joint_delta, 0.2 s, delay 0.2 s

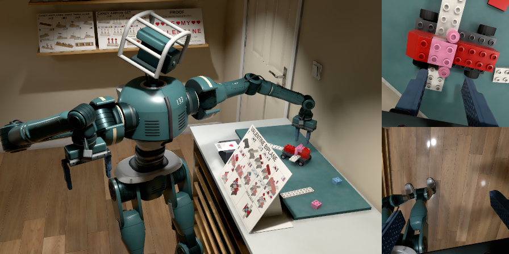R joints 135 80 -103 114 -69 114 -141, 331 -380 417, 0 0 -100, -2 -100 0, 110. L joints 102 107 -124 51 103 -70 -130, 122 779 115, 1 0 -100, -95 -30 -1, 44. Torso joints 471. Base. Camera 1366 -686 1136, -75 48 -46, 53 85 1

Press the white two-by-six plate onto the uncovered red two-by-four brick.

L456573563562473495682500 B500500500
